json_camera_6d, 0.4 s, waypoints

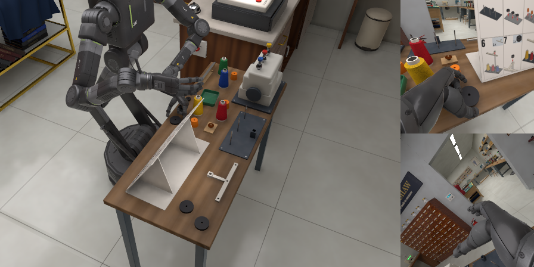R -37 -213 1265, 79 -37 49, 61 53 -59, 96, tips 15 -12 123, 21 106 124, 4 106 125, -13 107 122, -28 104 102. L -123 -81 1781, -30 93 20, -89 -35 31, 49, tips 15 -3 125, 15 -90 125, 6 -44 74, -10 -40 66, -22 -39 60. Base. Camera 1240, 3 -70 -71
{"right": {"position": [-0.037, -0.213, 1.265], "rotation": [0.047, -0.764, -0.643, 0.611, 0.531, -0.587], "gripper": 0.096, "thumb": [0.015, -0.012, 0.123], "index": [0.021, 0.106, 0.124], "middle": [0.004, 0.106, 0.125], "ring": [-0.013, 0.107, 0.122], "little": [-0.028, 0.104, 0.102]}, "left": {"position": [-0.123, -0.081, 1.781], "rotation": [-0.357, 0.086, -0.930, -0.886, -0.348, 0.308], "gripper": 0.049, "thumb": [0.015, -0.003, 0.125], "index": [0.015, -0.090, 0.125], "middle": [0.006, -0.044, 0.074], "ring": [-0.010, -0.040, 0.066], "little": [-0.022, -0.039, 0.060]}, "base": [0.000, 0.000, 0.000]}

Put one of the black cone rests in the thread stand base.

{"right": {"position": [-0.037, -0.213, 1.265], "rotation": [0.047, -0.765, -0.642, 0.611, 0.531, -0.588], "gripper": 0.096, "thumb": [0.015, -0.012, 0.123], "index": [0.021, 0.106, 0.124], "middle": [0.004, 0.106, 0.125], "ring": [-0.013, 0.107, 0.122], "little": [-0.028, 0.104, 0.102]}, "left": {"position": [-0.123, -0.073, 1.790], "rotation": [-0.356, 0.086, -0.930, -0.886, -0.346, 0.308], "gripper": 0.049, "thumb": [0.015, -0.003, 0.124], "index": [0.015, -0.090, 0.125], "middle": [0.006, -0.044, 0.075], "ring": [-0.009, -0.040, 0.066], "little": [-0.021, -0.040, 0.060]}, "base": [0.000, 0.000, 0.000]}
